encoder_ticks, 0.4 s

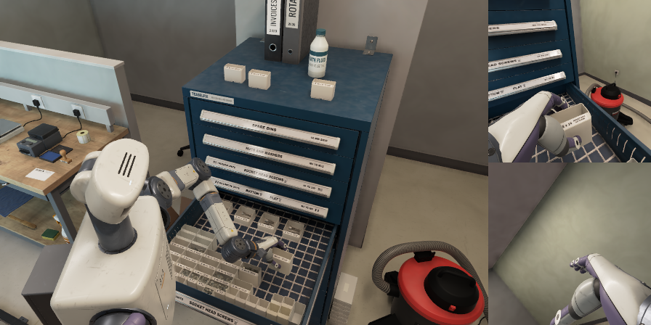R joints 50 98 41 105 103 -80 97, 244 -395 1001, 71 71 -6, 70 -67 25, 96, tips 15 -12 123, 21 106 124, 4 106 125, -13 107 122, -28 104 102. L joints 32 61 -81 121 -17 -81 144, 472 294 207, 54 -14 -83, -57 -78 -24, 37, tips 15 -19 124, 21 -72 125, 4 -69 125, -13 -67 122, -28 -90 109. Torso joints 870. Base. Camera 294 -518 1277, 5 80 -60, 100 -7 -2
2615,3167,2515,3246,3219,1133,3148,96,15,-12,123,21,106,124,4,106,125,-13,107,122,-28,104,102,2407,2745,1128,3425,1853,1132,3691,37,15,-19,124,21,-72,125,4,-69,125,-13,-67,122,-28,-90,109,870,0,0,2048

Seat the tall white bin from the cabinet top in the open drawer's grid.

2615,3167,2515,3246,3219,1133,3148,96,15,-12,123,21,106,124,4,106,125,-13,107,122,-28,104,102,2361,2652,1100,3267,1788,1156,3768,23,14,-38,120,21,-62,123,4,-65,123,-12,-64,121,-28,-90,109,870,0,0,2048
